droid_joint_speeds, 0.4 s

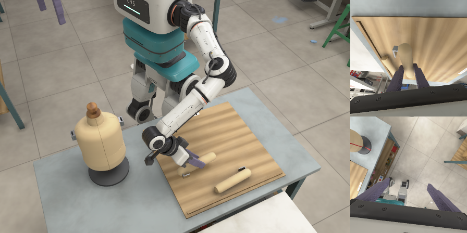R joints 143 31 -113 91 -47 97 -127, 411 -157 428, 0 0 -100, 0 -100 0, 128. L joints 92 63 -120 77 -93 100 2, 332 551 82, -55 30 -78, -26 -95 -18, 33. Torso joints 378. Base. Camera 865 951 1078, -47 -46 -75, -70 71 0

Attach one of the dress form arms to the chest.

[0.00, 0.00, 0.00, 0.00, 0.00, 0.00, 0.00, 0.00, 0.03, 0.06, 0.32, -0.01, 0.51, -0.01, -1.02, 1.00, 0.000, 0.000, 0.000, 0.000]
